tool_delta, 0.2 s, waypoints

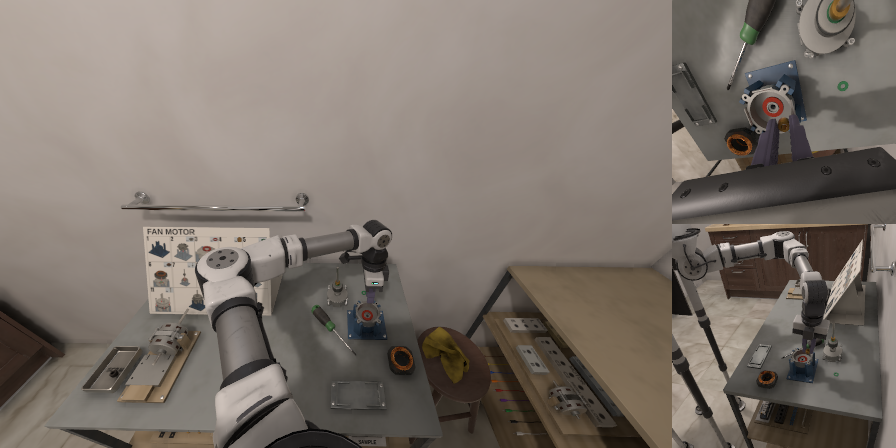R 106 590 435, 0 99 -13, 3 13 99, 15. Base. Camera 705, 0 58 81, 100 0 0

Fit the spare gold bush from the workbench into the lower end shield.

R506482517503500500494 B500500500
